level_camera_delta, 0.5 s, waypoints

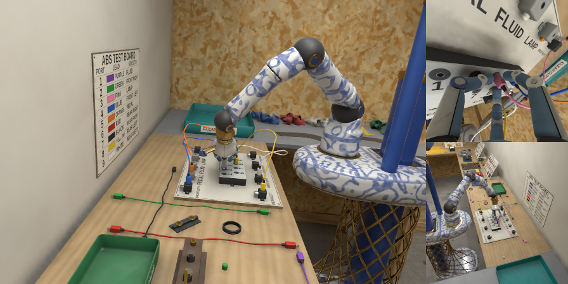R 82 454 1148, 9 80 59, 3 -60 80, 23, tips 0 -16 144, 19 10 146, -18 11 146. Base. Camera 516, 2 31 95, 100 -8 0

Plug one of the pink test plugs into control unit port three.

R496457474500499500508t500491503i500500500m500500500 B500500500
